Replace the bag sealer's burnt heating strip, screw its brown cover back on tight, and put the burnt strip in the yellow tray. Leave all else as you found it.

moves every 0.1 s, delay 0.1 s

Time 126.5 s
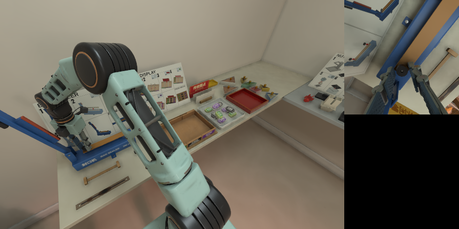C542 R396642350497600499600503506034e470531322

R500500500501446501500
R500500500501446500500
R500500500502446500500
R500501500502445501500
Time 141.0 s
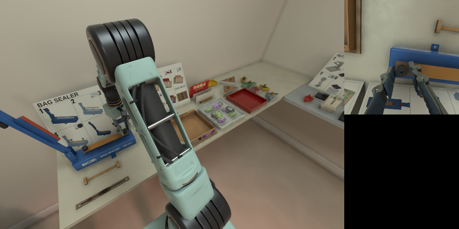C542 R438642376500600500445500416033e480522317

R501499501500442500500
R500500500500441500500
R500500500500441500500
R500500500500441500500
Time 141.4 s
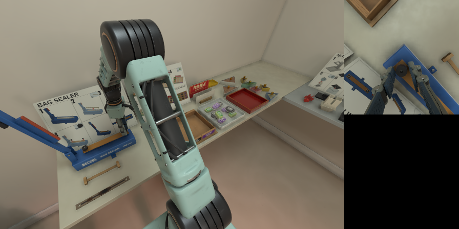C542 R438641377500600500522500402034e484522321

R500500500500441500500e515503512
R500500500500441499500
R500500501501440500500
R499500500500441500500
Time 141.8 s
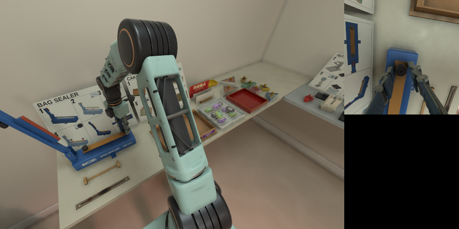C542 R438641376500600500590500455033e490523325

R500500500500440499500e515505513
R500500500500440500500
R501500500500440500500
R500501500500441499500
